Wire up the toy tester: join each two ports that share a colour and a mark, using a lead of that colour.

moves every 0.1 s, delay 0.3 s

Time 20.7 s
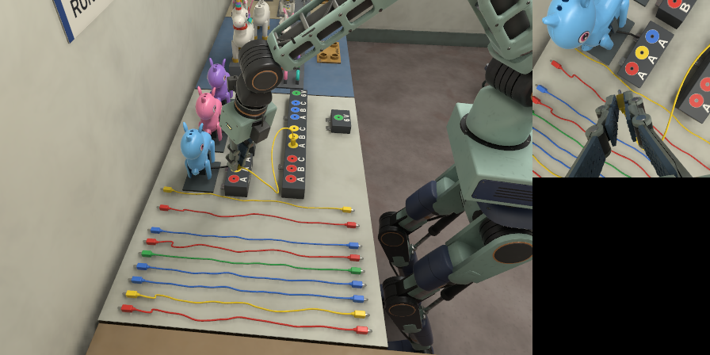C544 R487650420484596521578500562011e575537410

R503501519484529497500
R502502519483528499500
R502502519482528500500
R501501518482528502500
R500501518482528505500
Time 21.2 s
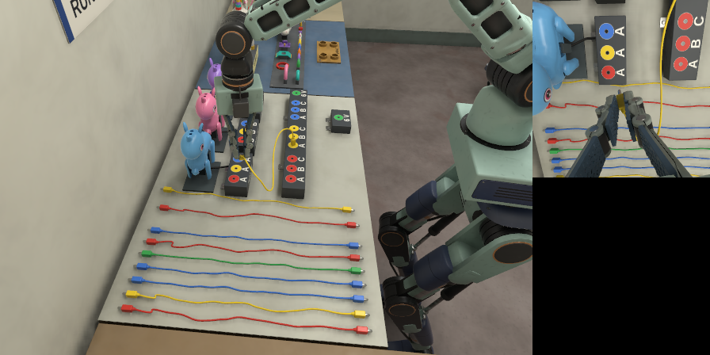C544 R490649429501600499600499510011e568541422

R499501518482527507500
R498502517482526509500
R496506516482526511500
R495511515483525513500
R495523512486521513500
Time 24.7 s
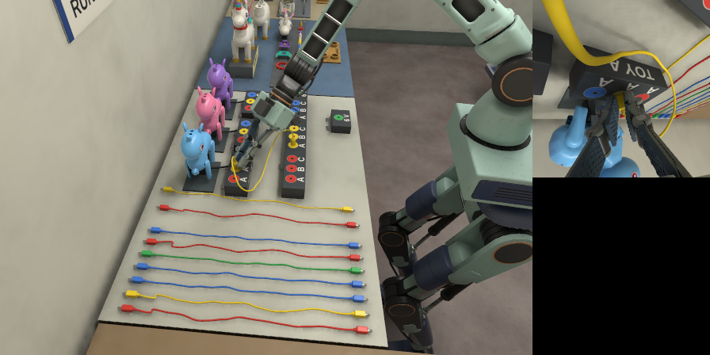C544 R488674447446571456563500422011e572549469

hold
hold
hold
hold
hold
hold
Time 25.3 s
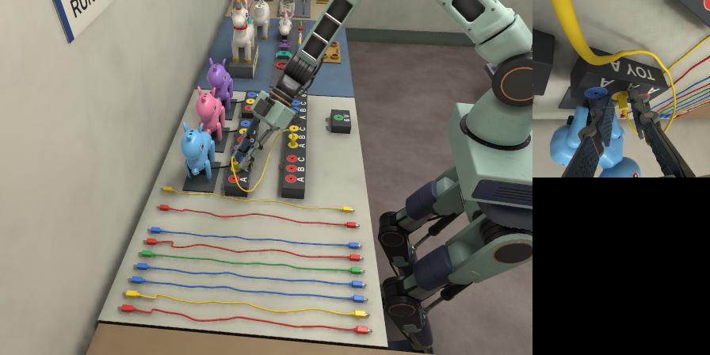C544 R488674448445571456563500422026e572549469

hold
R508490505
R516478511500499500500
R525467512500493500500
R531464507500486499508
R530475493500477499500
R527489480500469499500
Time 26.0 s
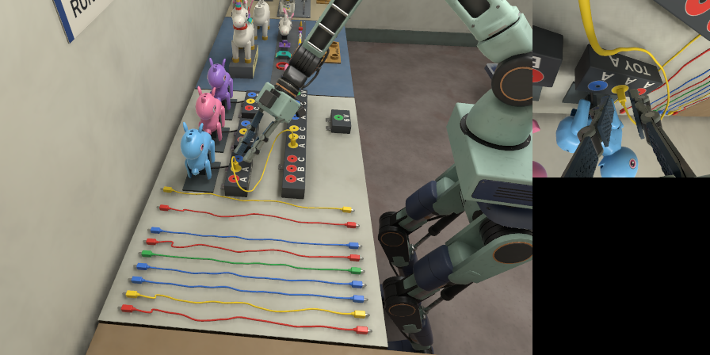C544 R493667450446571455564500423026e575545469

R525499472499466499500
R526503467499465499500
R526504465500466500500
R525504463500467500500
R525505463499467499500
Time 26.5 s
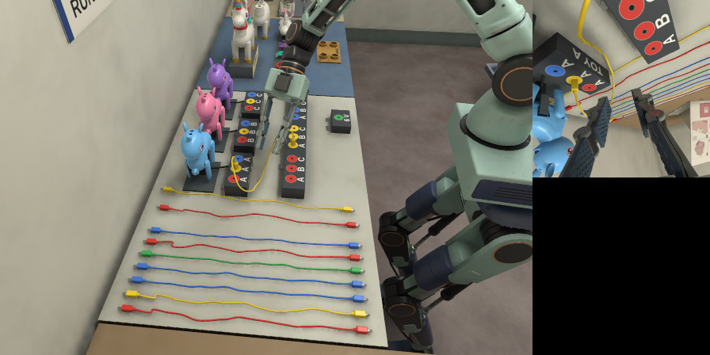C544 R508658442475571435593499463034e579540466

R526505462499467499500
R526505462500467500500
R527505460500467500500
R527505460500468500500
R527505460500467500500
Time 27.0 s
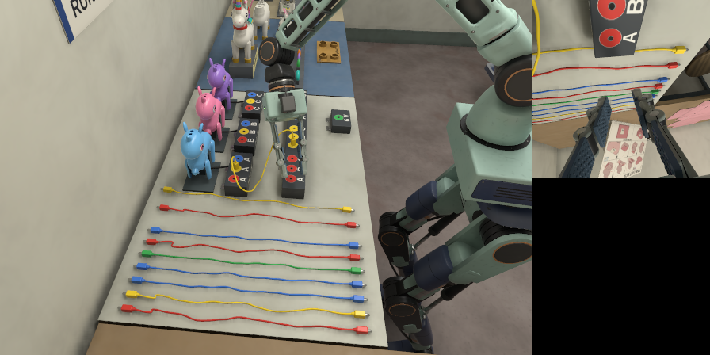C544 R522661422519571432597499526034e569546459

R527505459500467500500
R528507459500467499500
R528508460500468499500
R527510460500468500500
R525515463499471500500
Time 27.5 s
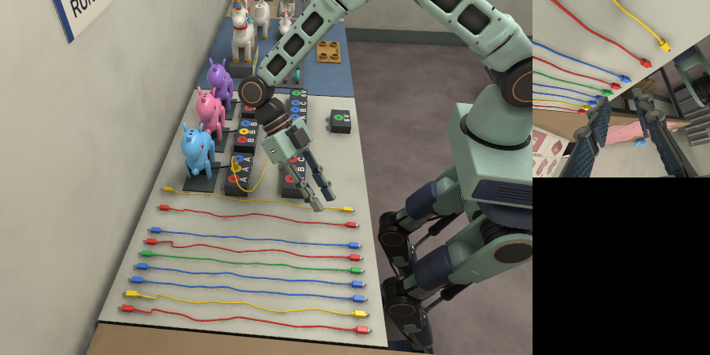C544 R537664400555571456562499578034e561551442

R522521469500476500500
R514524481500484500500
R507523490500492500500
R502513498
R500504500
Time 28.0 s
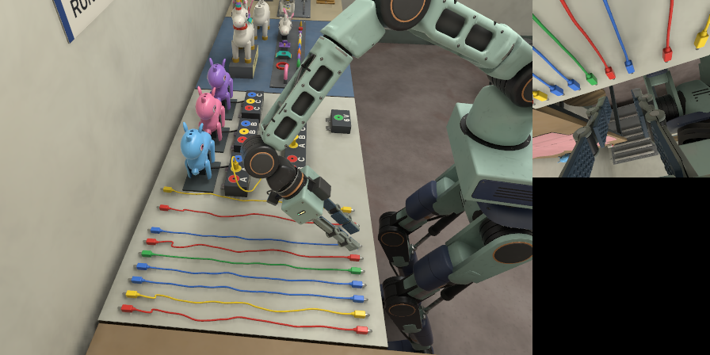C544 R550672381571570491513499599034e556560420

hold
hold
R499506499499501501494
R499513499499501501490
R500516500
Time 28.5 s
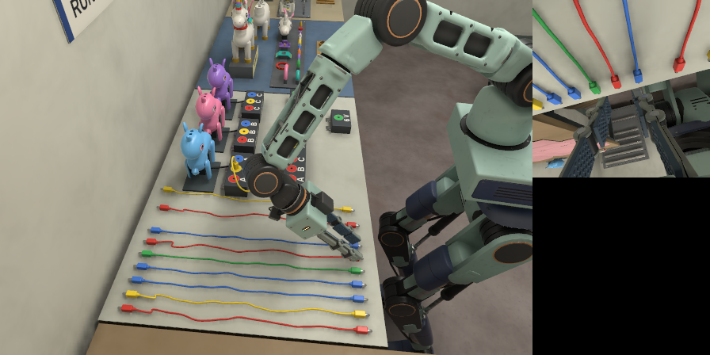C544 R551677379571570494510499600034e554565416

R500514500
R500510500
R500506500
R499503500
hold
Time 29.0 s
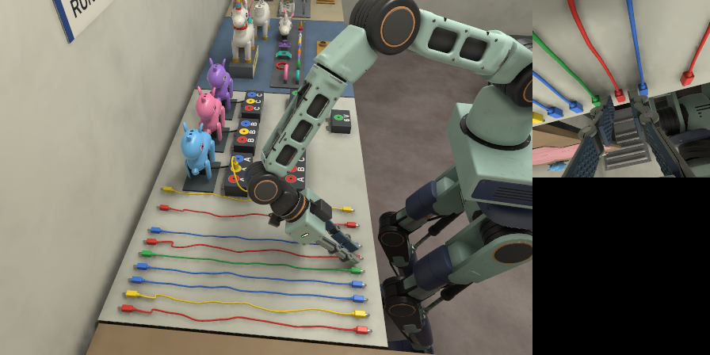C544 R551683379570571493510500599024e553568416

R499502500500500500490
R499502500500500500490
R499502499500500501478
R500501499
hold
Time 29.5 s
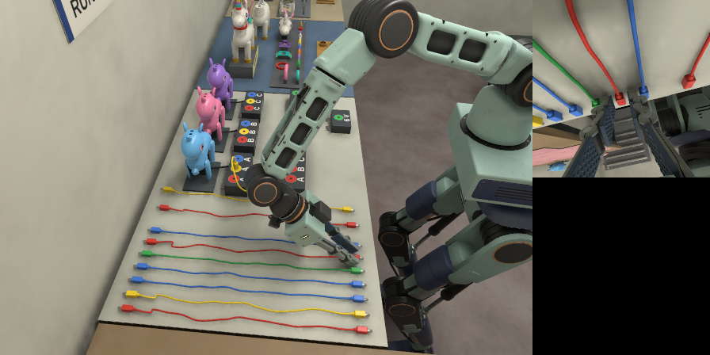C544 R551684379571570493510500599018e552570415

hold
hold
hold
hold
hold
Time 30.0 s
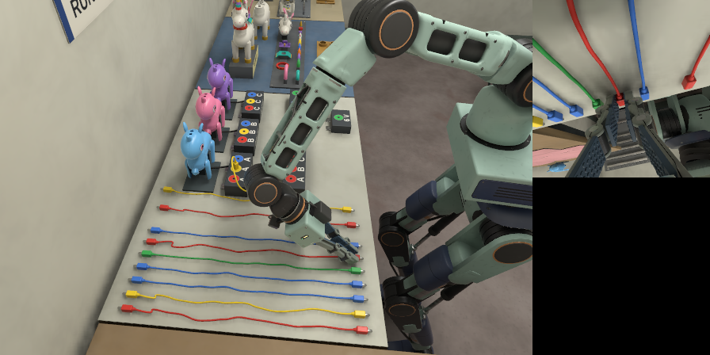C544 R551684379570571493510500599011e553570415

R501488501500501501500
R501473502500503503500
R503456505501507508500
R506447509503510512500
R509445514504514517500
R511450517506516520500
R512458521508516522500
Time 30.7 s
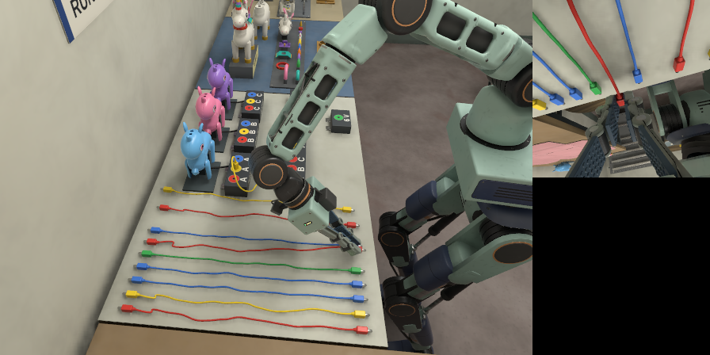C544 R551674380565575489516500599011e558557418

R513465526510515524500
R510477531512514524500
R504487536515512525500
R491496539516510524500
R479500540517510523500
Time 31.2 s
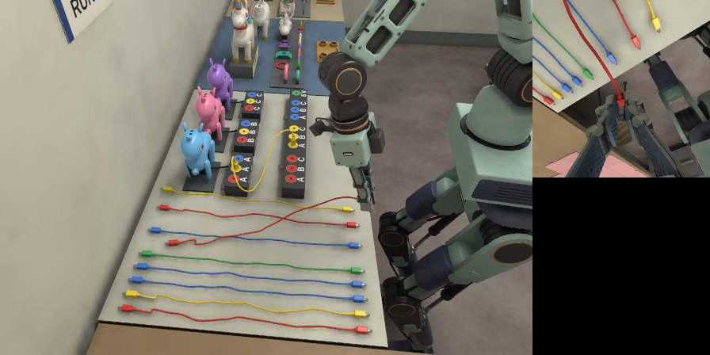C544 R557648391526596487544501590011e596519425

R468502539517509521500
R460503536516508520500
R456504534516509519500
R454504533517509519500
R454509531518510519500
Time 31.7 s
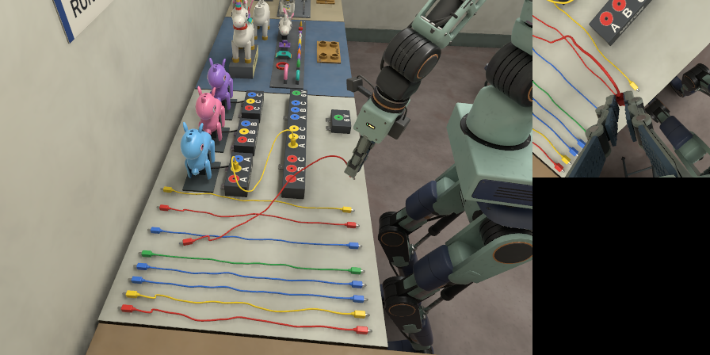C544 R551645412482597514561500579011e618512425

R457517528518511518500
R468530518514508513500
R481541510509505508500
R491538504505502505500
R496528501
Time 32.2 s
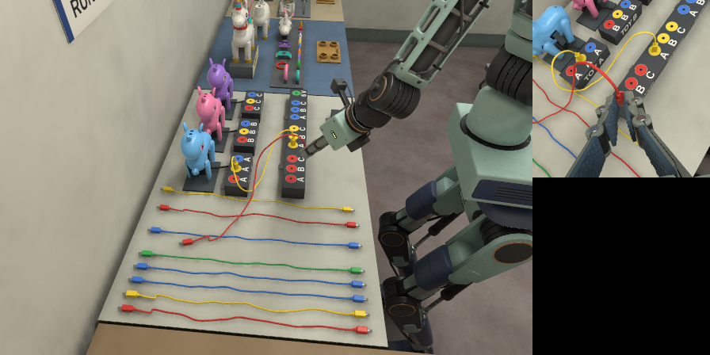C544 R528650429459578547575499566011e600520410

R499516500
hold
hold
hold
R499506500502500500500
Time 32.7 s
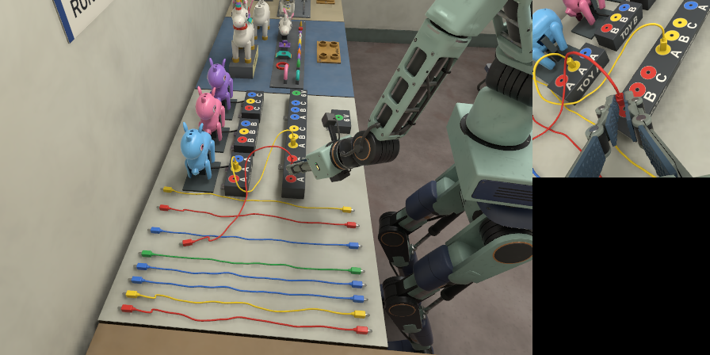C544 R523667432455570556578500563011e585535396

R500511499
R500511498
R500507500501500500500
R500505500
R500505500
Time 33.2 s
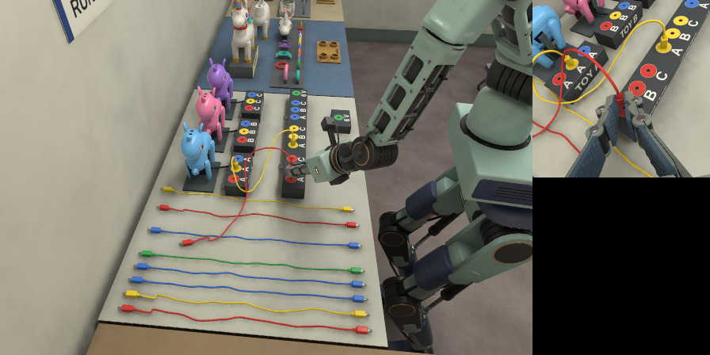C544 R523669432455569557578499563011e583537394

R500505500
hold
hold
R499508500
R499513500
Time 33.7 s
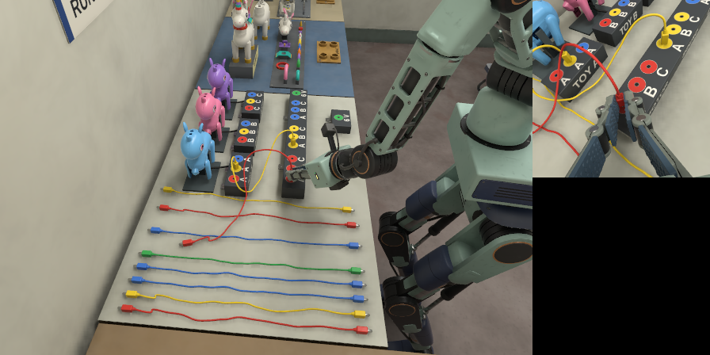C544 R523672432455568558578498563011e581540392

R499515500
R499515500
R499515500
hold
hold
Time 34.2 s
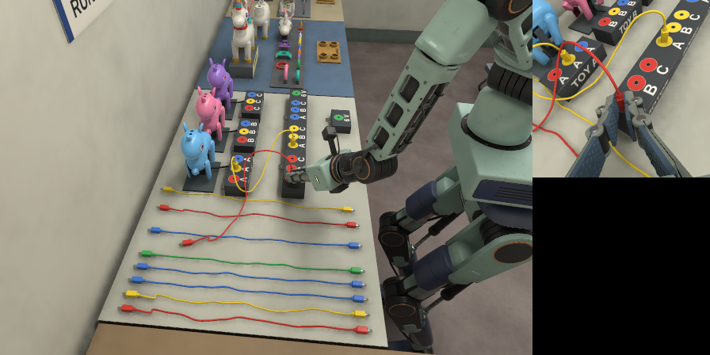C544 R524673432454567559578499562011e580542391

R499507501
R499501501
R499500501
R499500500
hold
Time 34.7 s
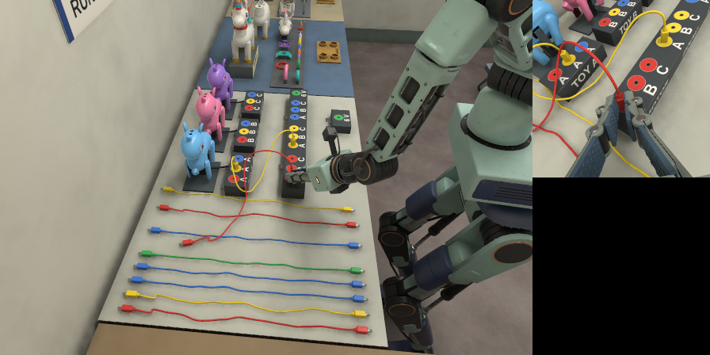C544 R524673432454567559578499562011e580542390

hold
R499500500499500500515
hold
hold
hold
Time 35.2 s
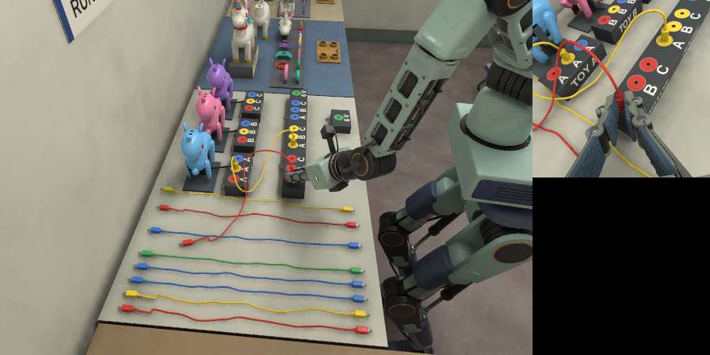C544 R523673432455569558578498562011e580541392

hold
hold
R506491493
R512480485500501499500
R514468477496504497500
R511463474492509494508
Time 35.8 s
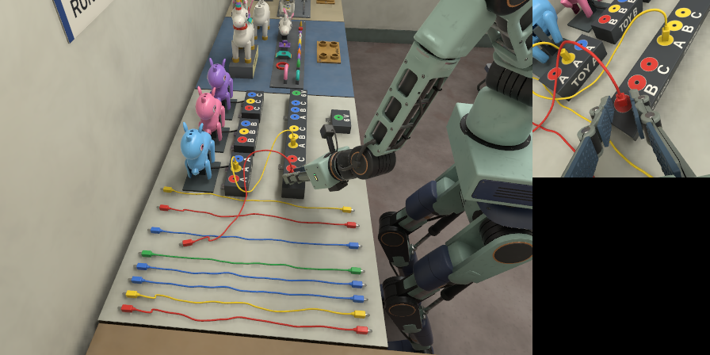C544 R523673432456569557578499562026e580540392

R502468477486516491500
R491478482481521488500
R481488486478523489500
R474494488477524491500
R470499491477524493500
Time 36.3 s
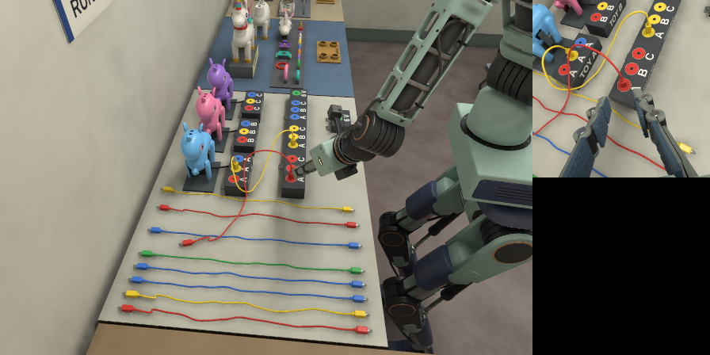C544 R528656419472581552588500548034e591527403

R467503493477523496500
R464505494477524499500
R462506494477525501500
R461508493478524503500
R460510493479525505500
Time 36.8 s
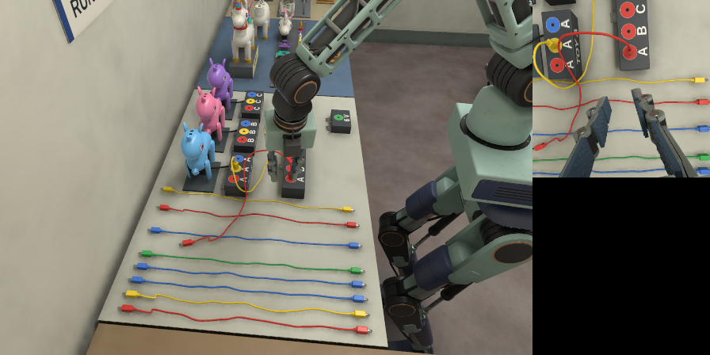C544 R512655414500598518600499505034e580530420

R461511492479525507500
R462511492480525509500
R462511490482526510500
R462511488483527511500e493512521
R463512486485528513500e493511517
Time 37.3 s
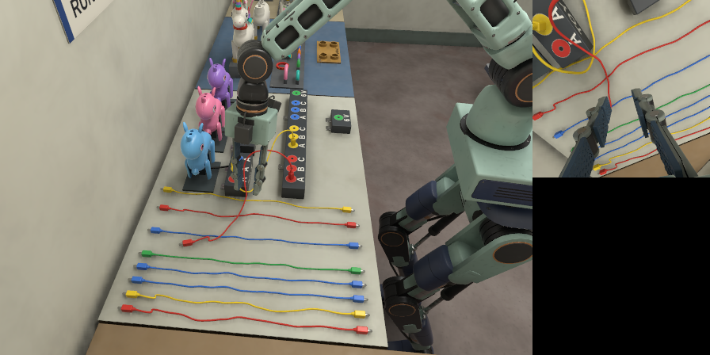C544 R492659409491598480592500460034e569539434

R465512484487529514500
R469512480489529514500
R472514477492529513500
R475517476494527512500
R480521477496524511500
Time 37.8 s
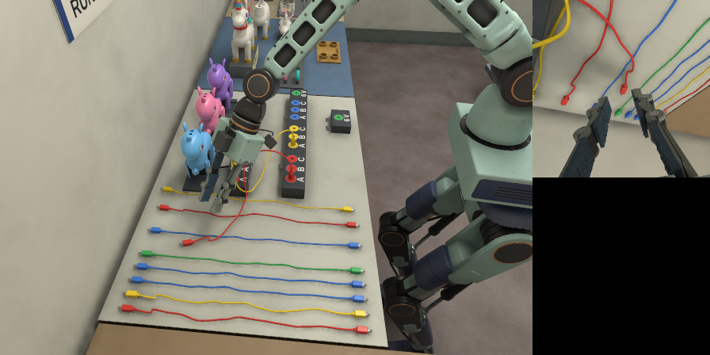C544 R470666400452582469556500417034e564547442

R488524486498516507500
R494523492499509504500
R498514498500504502500
R500505499
R501501499
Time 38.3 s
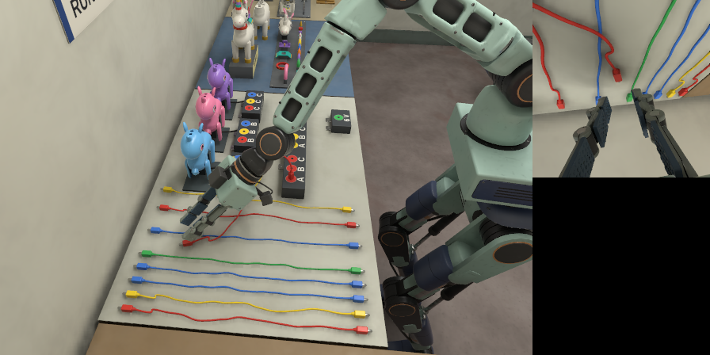C544 R461675391432572484524501403034e558555430

hold
hold
hold
R501506500500501500494
R502512500500501500490
R501515500
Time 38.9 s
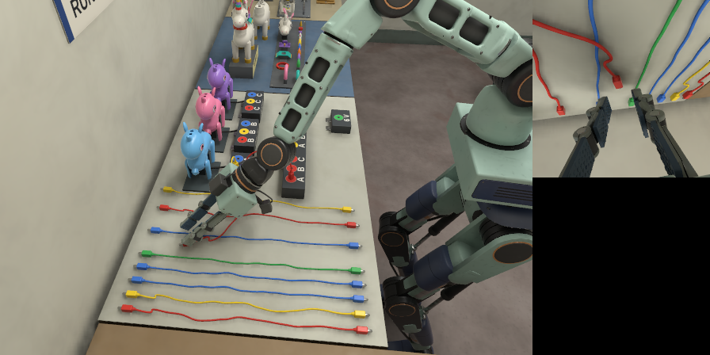C544 R461678390431571485522501402034e556559429

R500514500e495511501
R500510500e497507500
R500506500e498504500
Re499502501
R500502500
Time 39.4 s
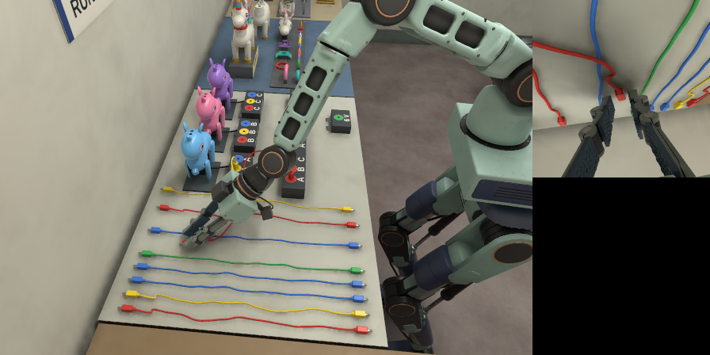C544 R461683390431571486521501402024e554563429

hold
R500502500500500499476
hold
R500502500500500500500
hold
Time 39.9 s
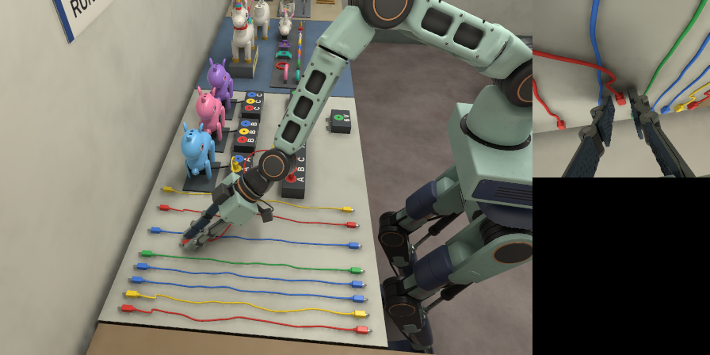C544 R462684390431571486521501402024e553564430

hold
hold
hold
hold
R501487502500498499500
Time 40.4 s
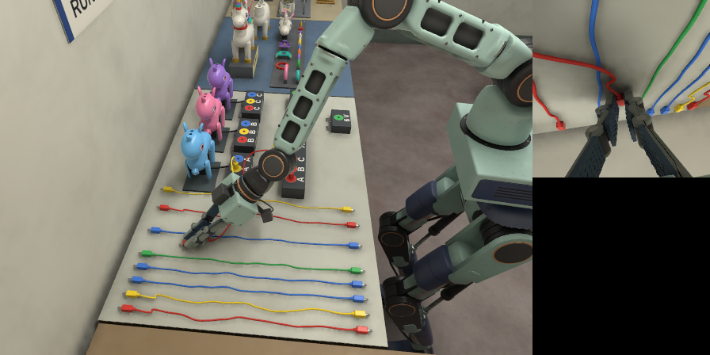C544 R462685390431571485521501402011e553564430

R502473505501494497500
R504460512502484493500
R508458518504476490500
R511461524506472487500
R514468526509471485500e512484508
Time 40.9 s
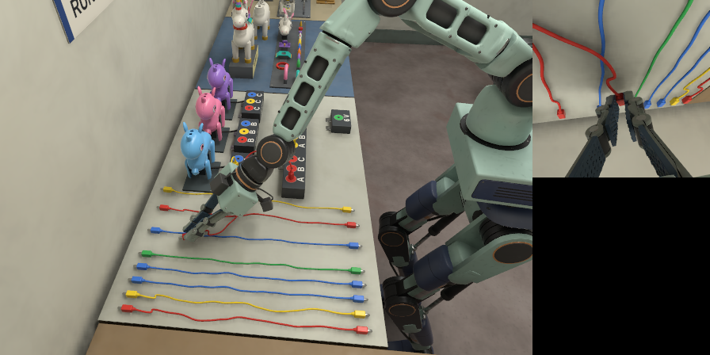C544 R462677391435573481528501404011e556559431

R517472528513472483500e506492499
R520475531516474483500e501497490
R522477531519477483500e498501483
R523480532523479483500e496505479
R523485531526481484500
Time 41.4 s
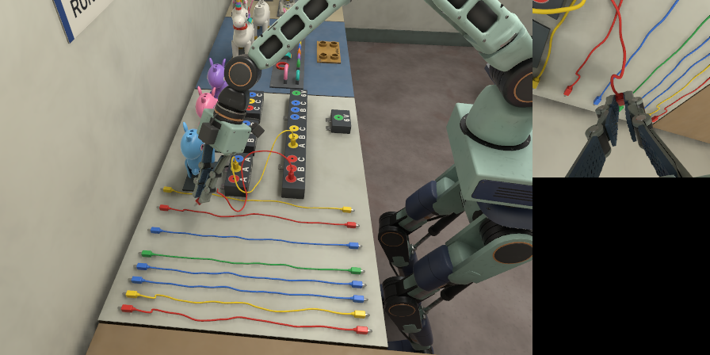C544 R470658405470591470572500430011e563547437

R522489530527483486500
R519495527529484487500
R515500524530484489500
R508509519531484491500
R503518516531485492500
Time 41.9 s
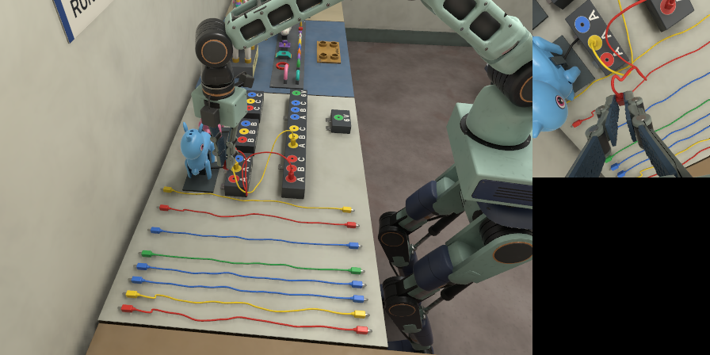C544 R482649422503600508592500461011e562548426

R498529511529486494500
R494535506525487497500
R494533502517491499500
R496527500508495500500
R498516501
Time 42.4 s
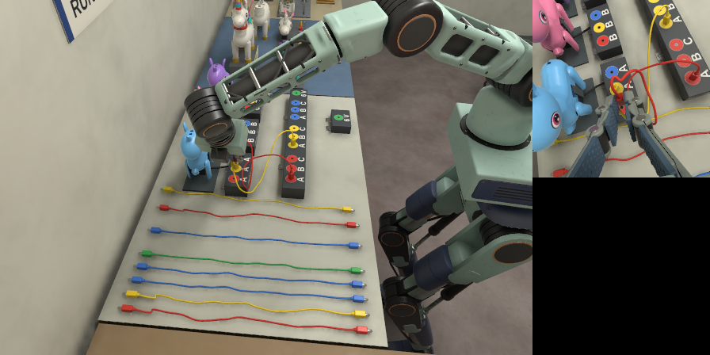C544 R485658431509580560599498488011e558563406

R500506500500499500500
hold
R500500499
hold
hold
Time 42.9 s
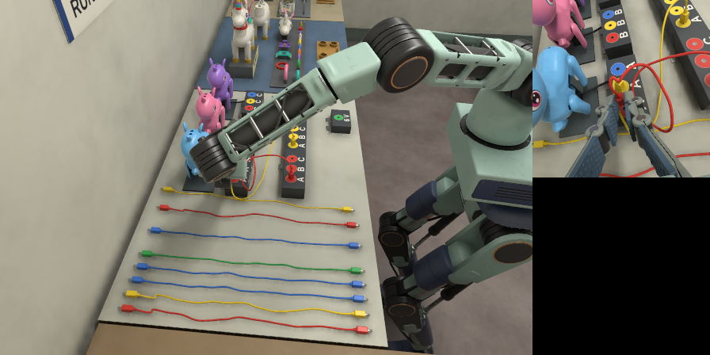C544 R483667431505572569600499494011e556575399

R500506499502500500500
R500511498504500500500
R499511499
R499508500
R500506501
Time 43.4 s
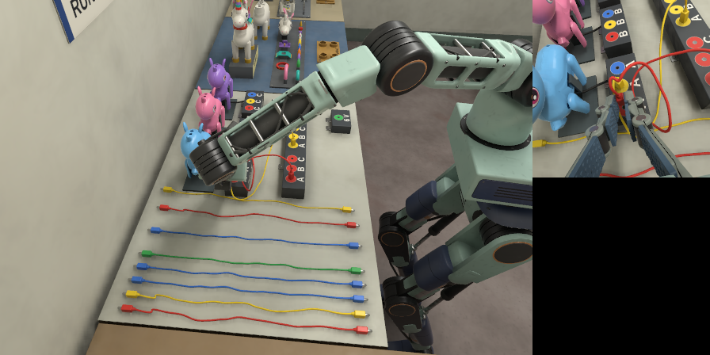C544 R483669431505571570600499494011e555576399

R500505500
R500504500
R501503500500500500500
hold
hold
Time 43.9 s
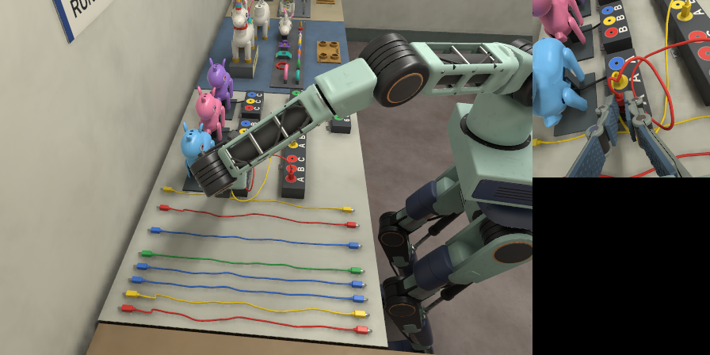C544 R483672431505569572600499494011e555580397

R500509500
R500516500
R500519500
R500520500
R500521500
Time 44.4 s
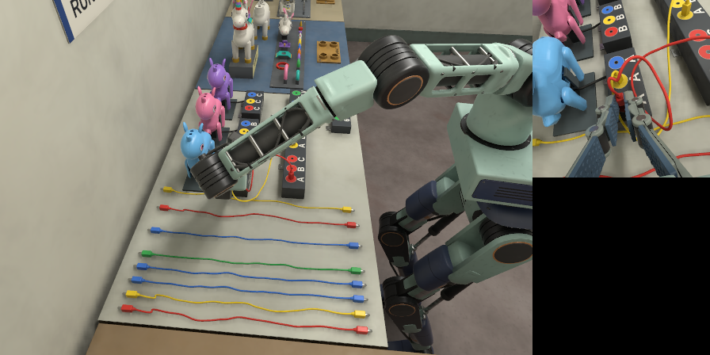C544 R483673431504569572600500494011e555581397

hold
hold
R500510500
R500501500
R500500500
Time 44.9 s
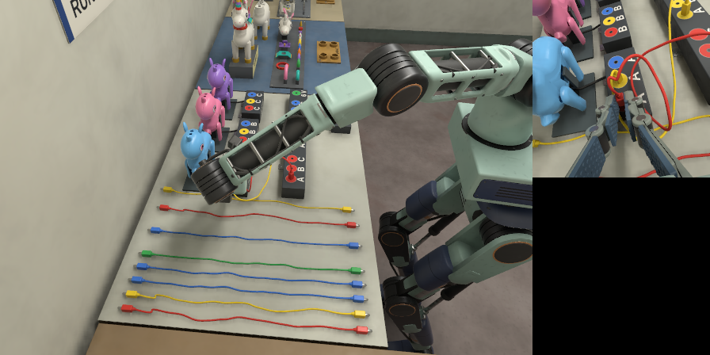C544 R483674431504567574600501494011e554585396

R500500500
hold
hold
R500500500500500500515
hold
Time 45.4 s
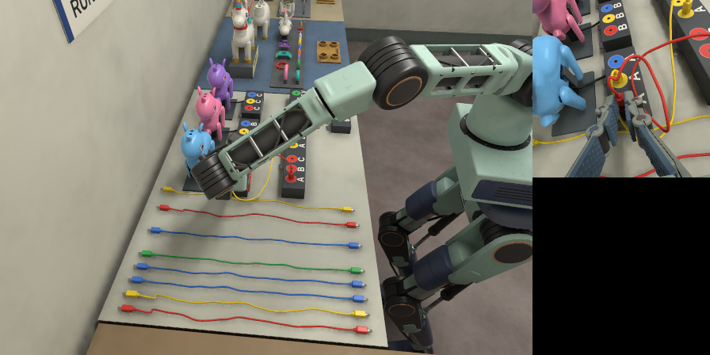C544 R483674431504569572600500494011e554582397

hold
hold
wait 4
R500491490
R499480480500499500500
R496469471500495500500
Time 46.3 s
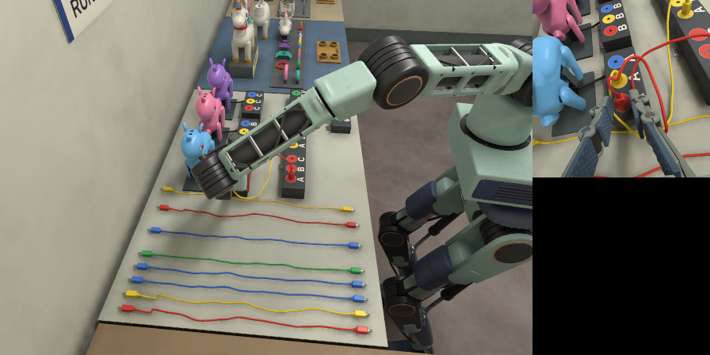C544 R483673431504569572600500494026e555581397

R492464467500490500508
R485474471500481500500e512476491
R477488478500473500500
R473500483500468500500
R471504485500467500500
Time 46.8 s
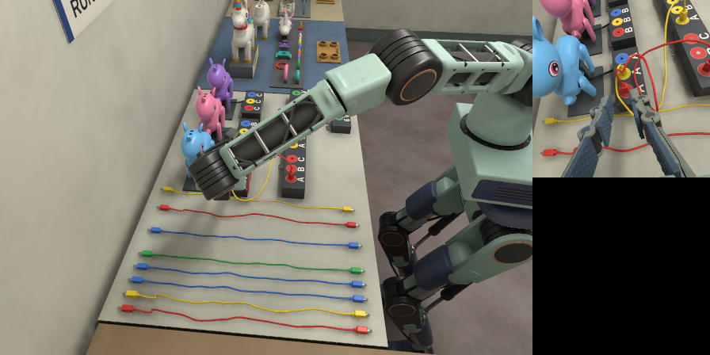C544 R481661419499569572600500502027e558576392

R469506485500468500500
R467508485499468500500
R467509486499467500500
R467509487500467500500
R467509486500467500500
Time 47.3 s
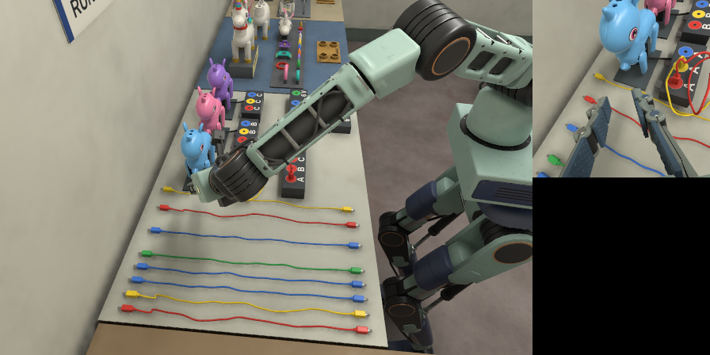C544 R466660409460569560583499556034e564564391

R468512487499468499500
R470519489499471499500
R474525491499476500500
R484526494499484500500
R493523499500493500500
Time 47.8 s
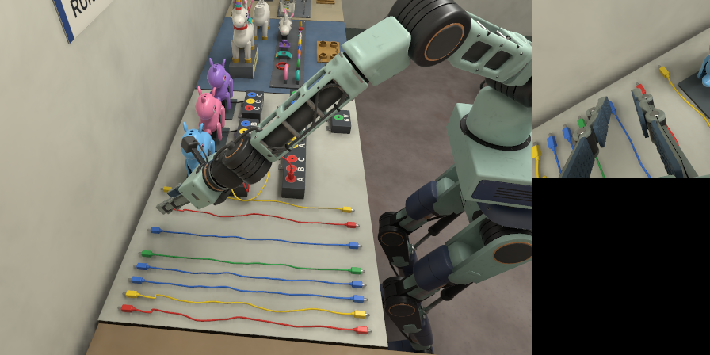C544 R448666401434571526535498594034e562561397

R497514500500498501500
hold
hold
hold
hold
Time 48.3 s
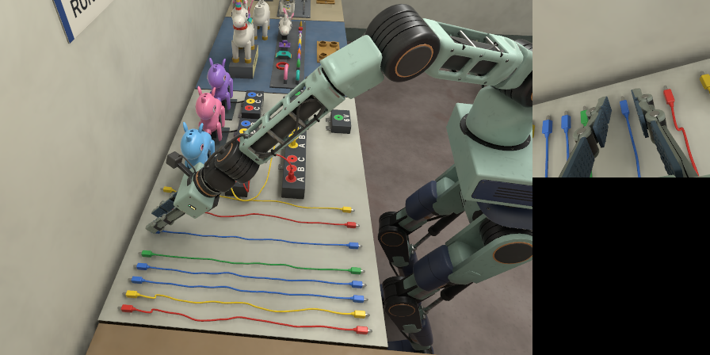C544 R441678399430571508510499599034e557571399

hold
R501507501500500499494
R501513501499500499490
R500516501
R500513500
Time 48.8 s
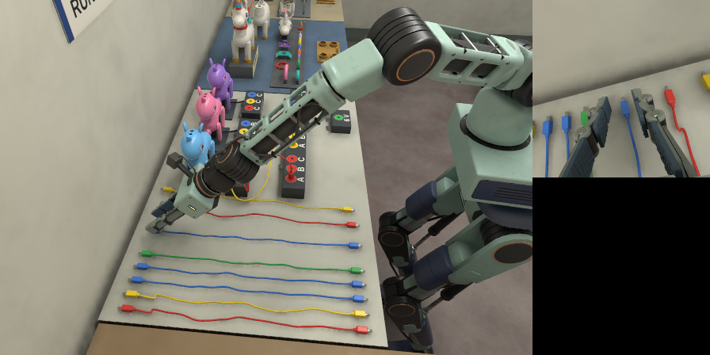C544 R441678398430571508510499599034e557571399

R500510500
R500506499
hold
hold
hold
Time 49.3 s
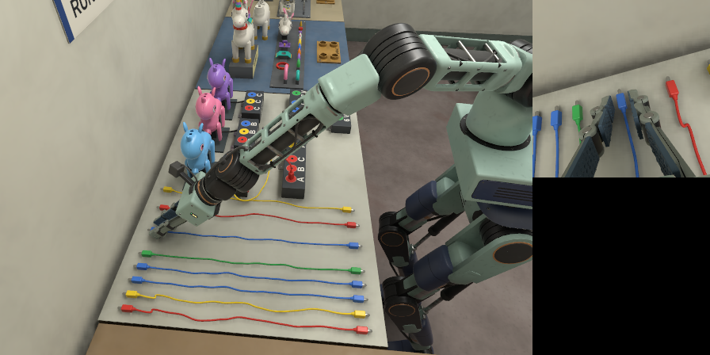C544 R441684399430572507510500599024e556576396

R500502501500500500476
hold
hold
hold
hold
hold
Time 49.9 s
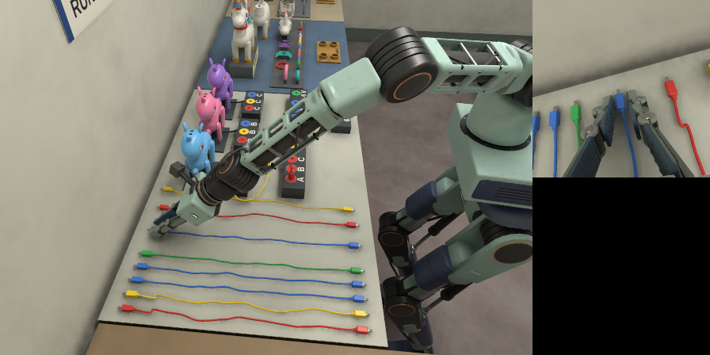C544 R441685399430571508510499599016e557577395

hold
hold
R502488500500503499500
R504474501500507497500e497472531
R510462506499516494500e497468538
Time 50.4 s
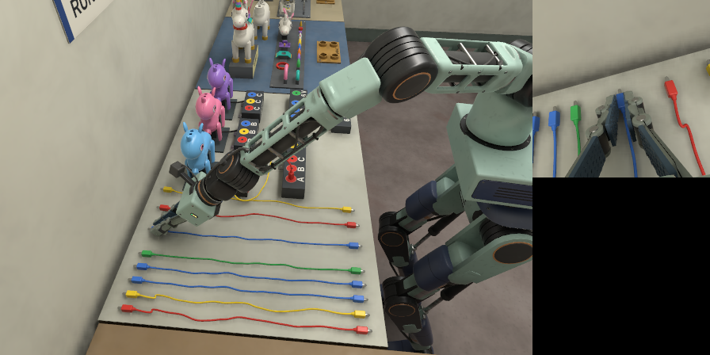C544 R441685399430571508510500599011e557577395

R516459511498524491500e499475530
R521464511496528489500
R524470513494530487500
R528475516492531486500
R532478518489529486500
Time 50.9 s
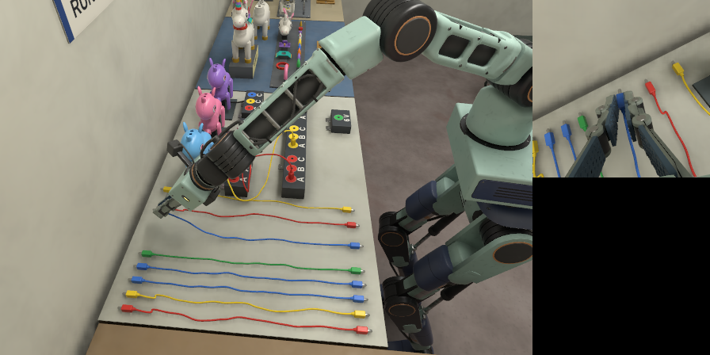C544 R446668402442578524537499593011e556566407

R536480521487527487500
R538482524485526487500
R539484526482526487500
R538485527480524488500
R535487528478524490500
